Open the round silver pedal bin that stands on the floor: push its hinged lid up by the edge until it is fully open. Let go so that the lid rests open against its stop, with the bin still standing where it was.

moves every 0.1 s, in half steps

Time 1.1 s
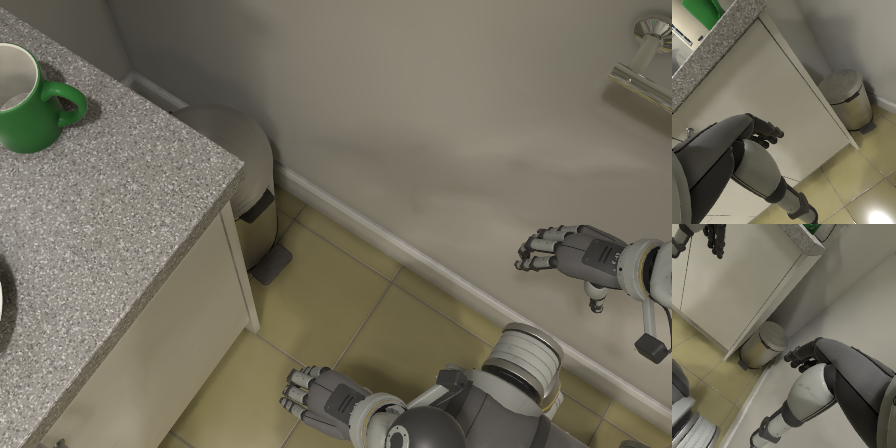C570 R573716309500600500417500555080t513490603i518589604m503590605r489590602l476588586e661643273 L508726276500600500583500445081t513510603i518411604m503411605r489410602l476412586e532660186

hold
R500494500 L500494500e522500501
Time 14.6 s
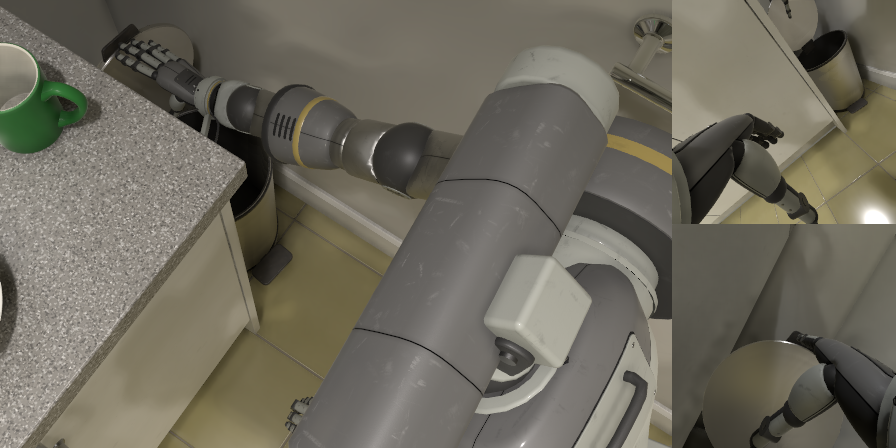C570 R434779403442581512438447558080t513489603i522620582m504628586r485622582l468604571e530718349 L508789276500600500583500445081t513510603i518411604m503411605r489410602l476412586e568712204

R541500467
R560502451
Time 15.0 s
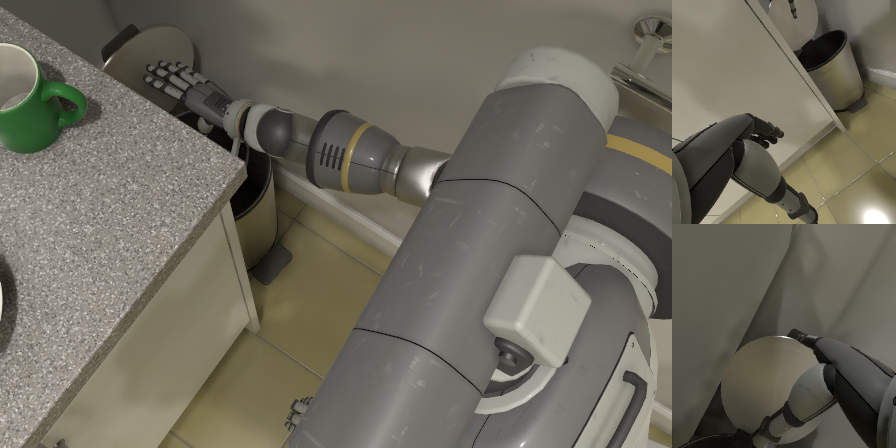C570 R448779392443581512438447558080t513489603i522620582m504628586r485622582l468604571e551728344 L508789276500600500583500445081t513510603i518411604m503411605r489410602l476412586e568712204

R570498438
R566498443
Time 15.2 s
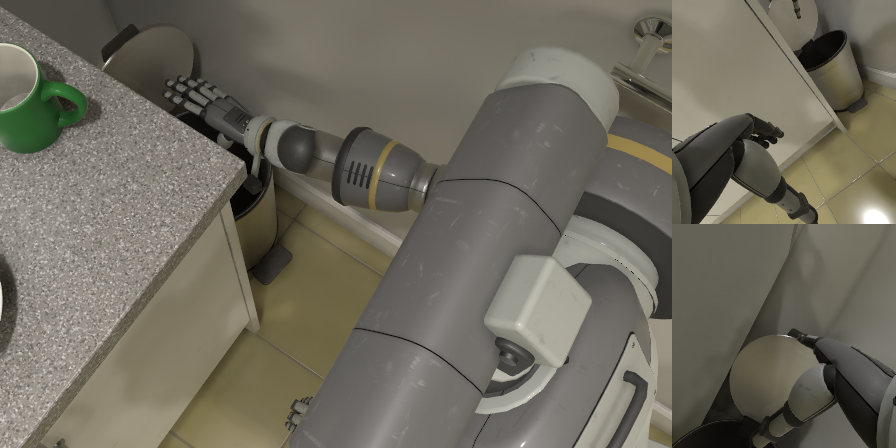C570 R455779386442581512438447558080t513489603i522620582m504628586r485622582l468604571e561732339 L508789276500600500583500445081t513510603i518411604m503411605r489410602l476412586e568712204

R560500449
R546500459e556506477
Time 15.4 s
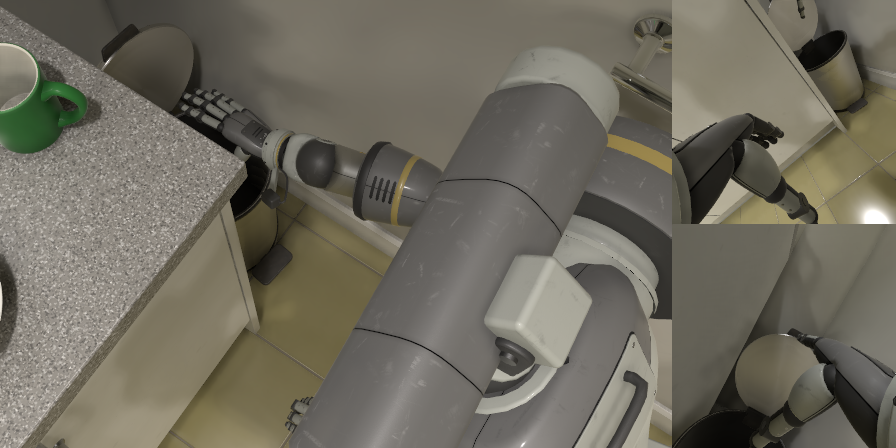C570 R462779381442581512438447558080t513489603i522620582m504628586r485622582l468604571e569734334 L508789276500600500583500445081t513510603i518411604m503411605r489410602l476412586e568712204

R531500473e539502487
R515500486e518500492
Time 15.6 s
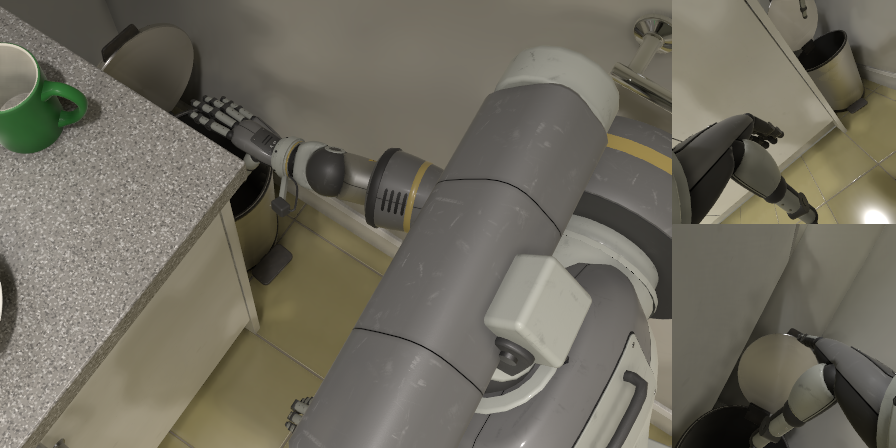C570 R465779378442581512438447558080t513489603i522620582m504628586r485622582l468604571e574734333 L508789276500600500583500445081t513510603i518411604m503411605r489410602l476412586e568712204

Re504500495
hold
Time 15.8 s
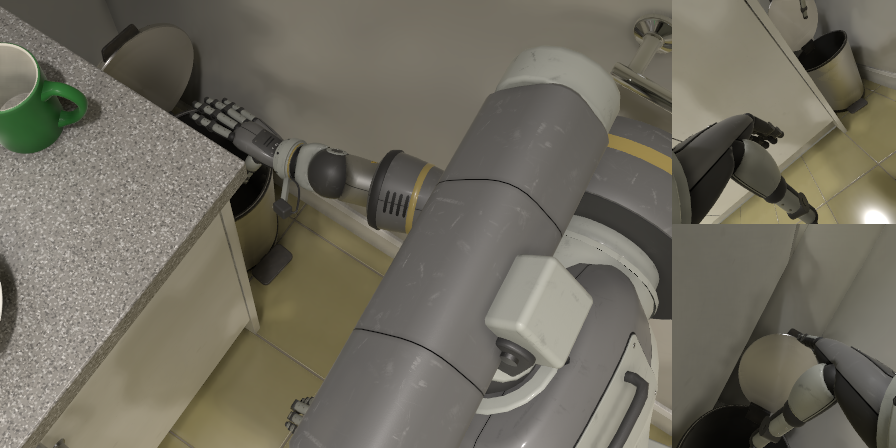C570 R465779378442581512438447558080t513489603i522620582m504628586r485622582l468604571e574734332 L508789276500600500583500445081t513510603i518411604m503411605r489410602l476412586e568712204

hold
hold
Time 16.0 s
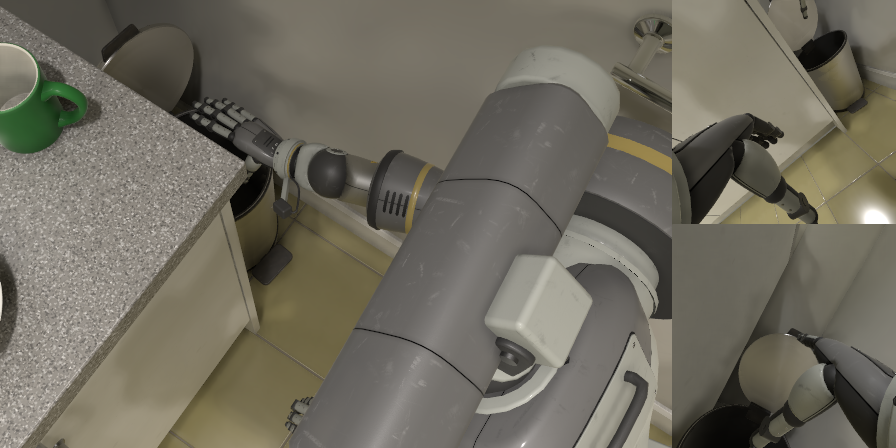C570 R465779378442581512438447558080t513489603i522620582m504628586r485622582l468604571e574734332 L508789276500600500583500445081t513510603i518411604m503411605r489410602l476412586e568712204

hold
hold
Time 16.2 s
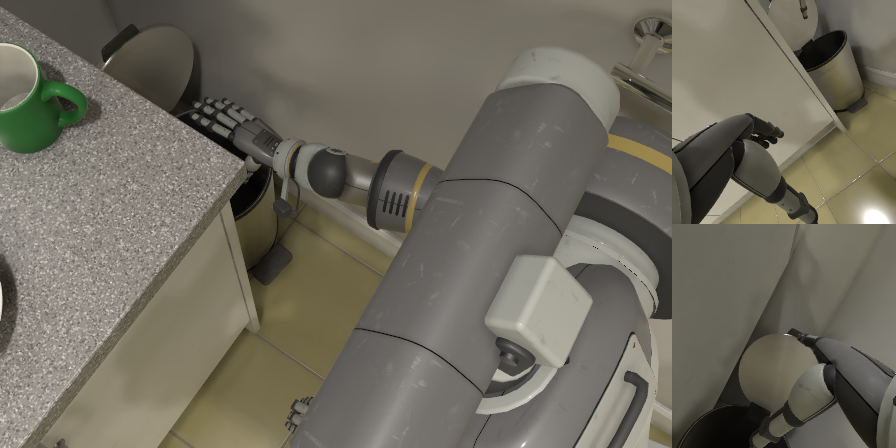C570 R465779378442581512438447558080t513489603i522620582m504628586r485622582l468604571e574734332 L508789276500600500583500445081t513510603i518411604m503411605r489410602l476412586e568712204

hold
hold
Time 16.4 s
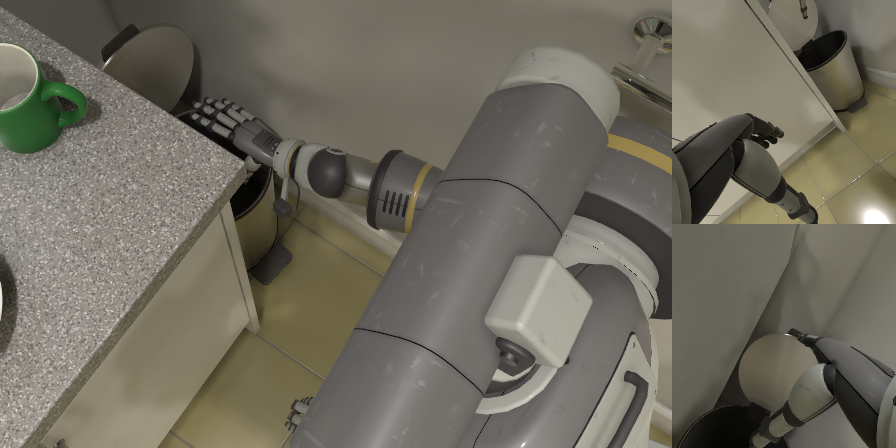C570 R465779378442581512438447558080t513489603i522620582m504628586r485622582l468604571e574734332 L508789276500600500583500445081t513510603i518411604m503411605r489410602l476412586e568712204

hold
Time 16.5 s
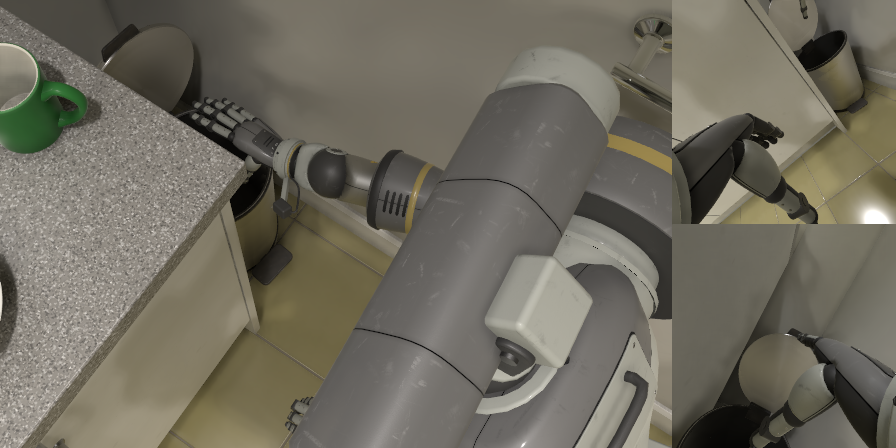C570 R465779378442581512438447558080t513489603i522621582m504628586r485622582l468604571e574734332 L508789276500600500583500445081t513510603i518411604m503411605r489410602l476412586e568712204

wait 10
Ri500501499
hold
hold
hold
Ri500499500
hold
Ri500499501
done
